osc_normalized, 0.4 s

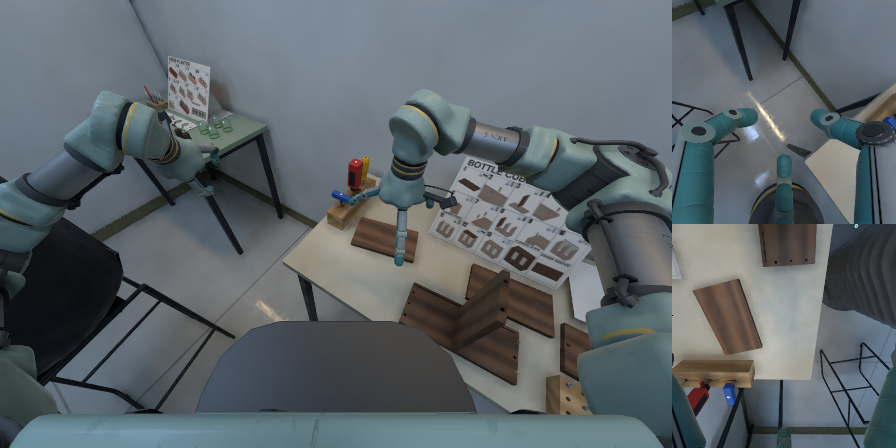R 451 -131 288, 0 -1 -100, -45 89 0, 142, tips 0 -108 127, 96 56 129, -96 55 128. L 575 338 340, 60 10 -80, 65 -64 41, 64, tips 0 40 146, 35 -20 146, -35 -20 147. Base. Head 0 49. Camera 104 1 687, 66 0 -76, 0 -100 0

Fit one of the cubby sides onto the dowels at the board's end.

[0.138, -0.094, -0.068, -0.004, 0.004, -0.252, -1.00, 0.000, 0.082, 0.069, -0.069, -0.041, 0.047, 0.080, -0.043, 0.062, 0.000, 0.000, 0.000, 0.000, 0.000, 0.000, 0.10, 0.000, 0.000, 0.000, 0.000, 0.000, 0.000, 0.000, 0.000, 0.000, 0.000, 0.000, 0.000, 0.000, 0.000]
